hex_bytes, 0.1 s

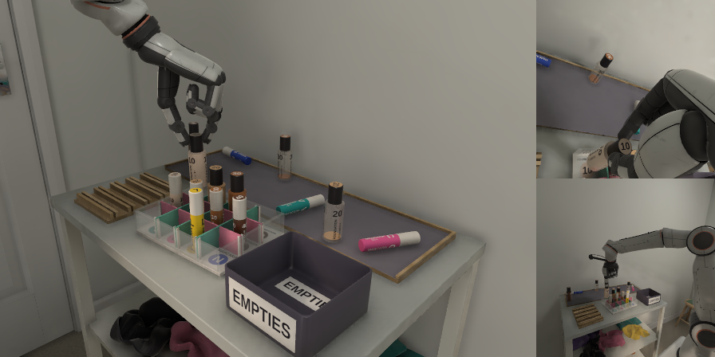R -135 237 790, 1 100 1, 94 -1 35, 8, tips 22 46 176, 22 86 178, 10 64 89, -14 61 79, -31 59 72. Base. Camera 1200, 0 38 92, 100 -1 0

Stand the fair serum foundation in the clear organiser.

7F18048047FF7E07FFFFF800800800800800800800800800800800800800800800800800800
